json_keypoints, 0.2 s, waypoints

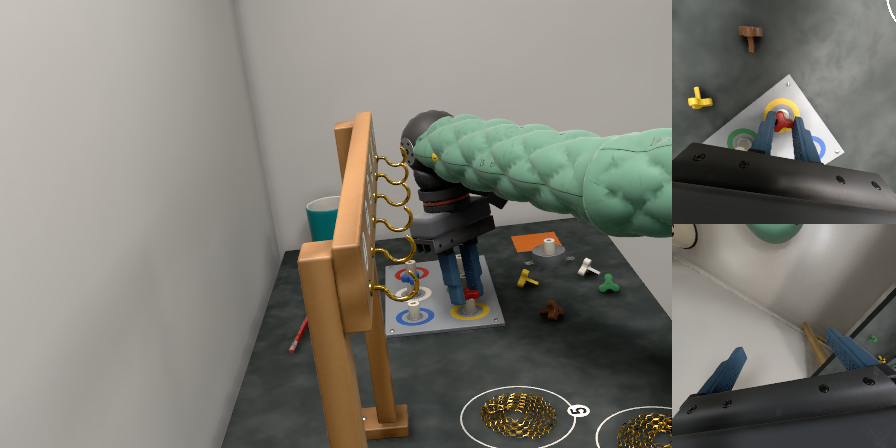R 637 -74 266, 0 0 -100, 0 100 0, 110. L 940 382 36, -16 2 -99, 9 100 0, 24. Camera 273 1122 499, 74 -59 -32, -66 -74 -15
{"right": {"points": [637.4, -73.7, 386.4, 637.0, -138.8, 266.5, 637.0, -8.8, 266.3]}, "left": {"points": [958.9, 379.8, 154.8, 941.6, 403.9, 36.5, 937.6, 360.2, 36.3]}}

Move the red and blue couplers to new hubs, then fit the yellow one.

{"right": {"points": [637.3, -73.9, 386.3, 637.1, -139.0, 266.3, 637.1, -9.0, 266.2]}, "left": {"points": [958.6, 379.5, 155.4, 940.2, 392.2, 37.0, 938.3, 371.4, 36.9]}}
